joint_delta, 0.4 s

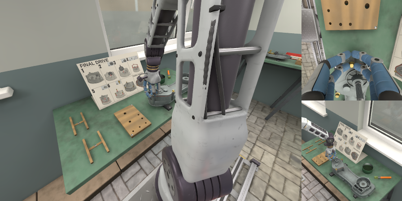R joints 27 10 122 3 48 -30, 686 -180 123, 2 4 -100, 100 2 2, 0, tips 18 -9 145, 18 7 144, -18 12 146, -18 -13 146. Torso joints 328. Base. Head -39 40. Camera 303 136 490, 59 -48 -64, -63 -77 0

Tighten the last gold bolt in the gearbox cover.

R502493509513461860500t500500500i500499499m500495498r500506498 B500500500
